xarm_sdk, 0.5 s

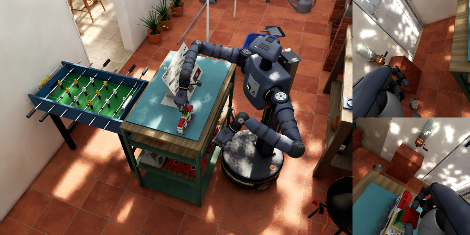R 579 -38 1040, -10 3 -99, 72 69 -5, 17, tips 17 24 107, 17 66 108, 6 45 63, -10 42 56, -22 42 51. L 477 300 1042, 0 0 -100, -100 0 0, 35, tips 15 -12 111, 15 -81 112, 6 -43 74, -10 -40 66, -21 -39 59. Base. Camera 955 1174 2437, -16 -63 -76, -94 33 -7
right.set_servo_cartesian([579.2, -37.8, 1040.3, -177.3, -5.1, 133.8])
right.set_gripper_position(150)
right.move_thumb(16.8, 23.8, 107.0)
right.move_index(17.4, 66.1, 108.4)
right.move_middle(6.4, 45.2, 62.7)
right.move_ring(-10.0, 42.1, 56.0)
right.move_little(-21.7, 41.8, 50.7)
left.set_servo_cartesian([476.8, 300.4, 1042.4, 179.8, -0.1, -89.9])
left.set_gripper_position(314)
left.move_thumb(15.2, -11.9, 111.0)
left.move_index(15.3, -81.2, 111.9)
left.move_middle(6.4, -43.4, 73.7)
left.move_ring(-9.6, -40.0, 66.1)
left.move_little(-21.5, -39.0, 59.5)
base.move(0.0, 0.0, 0.0)

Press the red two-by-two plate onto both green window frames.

right.set_servo_cartesian([578.6, -38.3, 1051.6, -177.3, -5.2, 133.8])
right.set_gripper_position(241)
right.move_thumb(16.1, 17.1, 106.5)
right.move_index(16.3, 76.1, 107.4)
right.move_middle(6.4, 44.2, 68.7)
right.move_ring(-10.0, 40.0, 60.7)
right.move_little(-20.8, 39.3, 54.8)
left.set_servo_cartesian([476.6, 300.0, 1042.7, 179.8, -0.1, -89.9])
left.set_gripper_position(315)
left.move_thumb(15.2, -11.7, 111.0)
left.move_index(15.2, -81.2, 111.8)
left.move_middle(6.4, -43.0, 73.0)
left.move_ring(-9.7, -40.1, 65.6)
left.move_little(-21.3, -38.9, 59.5)
